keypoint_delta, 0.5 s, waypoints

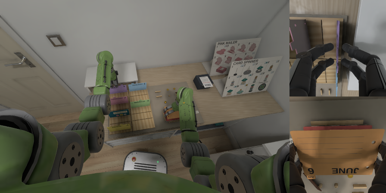R 229 800 342, 0 100 -1, -99 0 -16, 126, tips 18 -81 141, 18 80 141, -18 80 141, -18 -82 141. L -234 713 540, 0 100 0, -16 0 99, 16, tips 18 16 146, 18 -16 146, -18 -15 146, -18 16 146. Base. Camera 854, 0 86 52, 100 0 0

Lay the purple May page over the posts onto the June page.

R499515499502498501502500500t500514506i500485506m500478508r500524508 L501544501501500490498500509t500495500i500505500m500505500r500496500 B500500500
